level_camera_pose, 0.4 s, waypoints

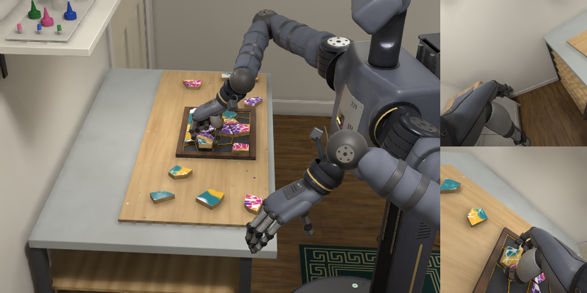R -34 976 1548, 0 100 0, -99 0 11, 26, tips 15 19 124, 15 74 125, 6 45 63, -10 42 56, -22 41 51. L 125 787 904, 0 100 0, 98 0 20, 96, tips 15 12 123, 21 -106 124, 4 -106 125, -13 -107 122, -28 -104 102. Base. Camera 1867, 1 54 84, 100 -1 0
R491744637500600500401500511026t500500500i500500500m500500500r500500500l500500500 L531697476500600500598500520096t500500500i500500500m500500500r500500500l500500500 B500500500

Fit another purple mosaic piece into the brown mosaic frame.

R491745637500600500401500511011t501512498i501488498
